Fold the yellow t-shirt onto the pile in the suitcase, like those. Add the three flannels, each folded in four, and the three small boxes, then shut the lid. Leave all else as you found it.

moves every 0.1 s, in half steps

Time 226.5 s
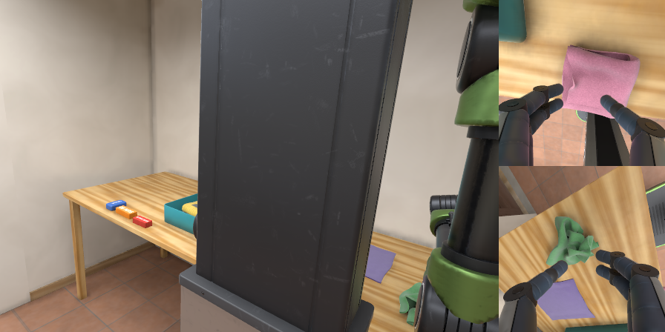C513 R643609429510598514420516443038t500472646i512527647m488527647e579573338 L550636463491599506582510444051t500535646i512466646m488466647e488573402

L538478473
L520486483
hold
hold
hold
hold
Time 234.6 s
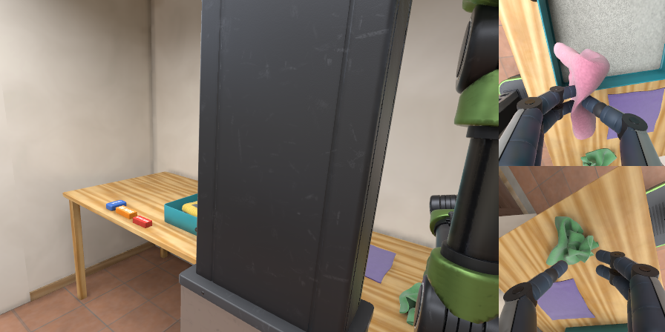C513 R643609429510598514420516443038t500472646i512527647m488527647e579573338 L527599518507599510570488571004t500508640i512487645m488487645e495573419

L458548543495458499500
L466556534496468500500
L476558523497480502500
L486558515
L493556508
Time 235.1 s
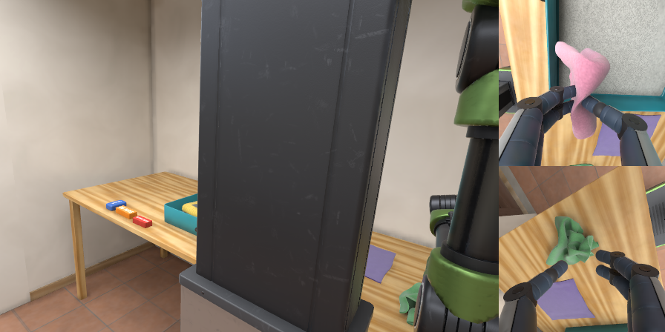C513 R643609429510598514420516443038t500472646i512527647m488527647e579572338 L521610524505600508557491582004t500508640i512487645m488487645e495573421

L498552504498498501500
L500546500
L501530497
hold
hold
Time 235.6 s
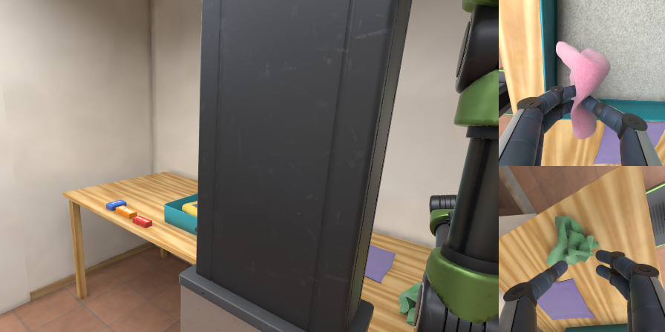C513 R643609429510598514420516443038t500472646i512527647m488527647e579572338 L521617524505600507556491582004t500508640i512487645m488487645e495573421

L499500498
hold
hold
hold
hold
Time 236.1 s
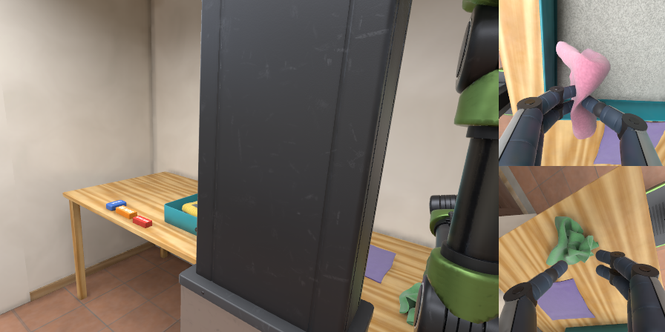C513 R643609429510598514420516443038t500472646i512527647m488527647e579572338 L521618524505600507556491582004t500508640i512487645m488487645e495573421

hold
hold
hold
hold
hold
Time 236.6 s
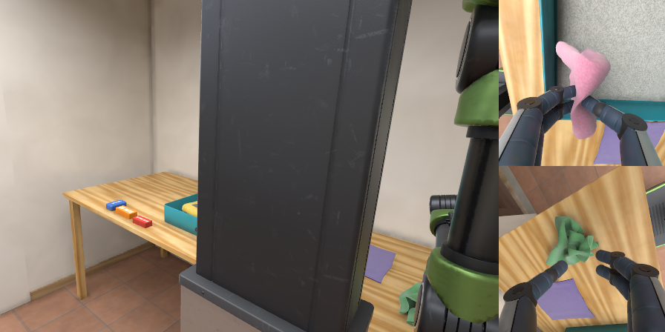C513 R643609429510598514420516443038t500472646i512527647m488527647e579572338 L521618524505600507556491582004t500508640i512487645m488487645e495573421

hold
hold
hold
hold
hold
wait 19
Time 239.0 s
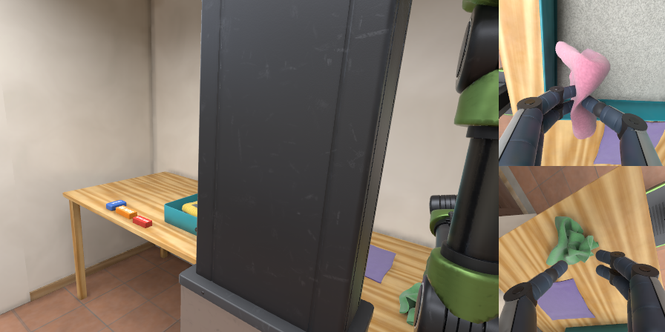C513 R643609429510598514420516443038t500472646i512527647m488527647e579572338 L521618524505600507556491582004t500508640i512487645m488487645e495573421

L500508500497498502500
L503518501493498504500
L505528504489500509500
L507534508484500512500
L507534512484500512500
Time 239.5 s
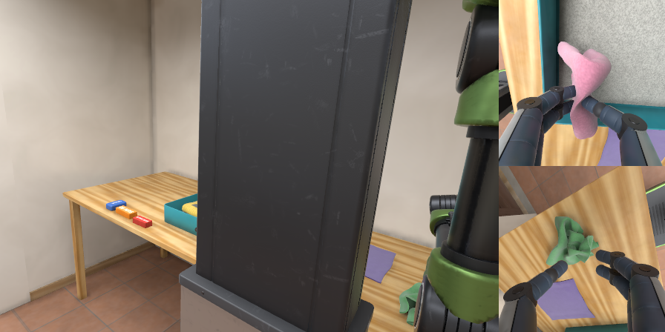C513 R643609429510598514420516443038t500472646i512527647m488527647e579573338 L522622525500600501557499583003t500507640i512487645m488487645e496572424

L512532516484500512500
L514530520485500511500m500521490
L516526523486500508500
L517524525488498507500
L518524527490498506500
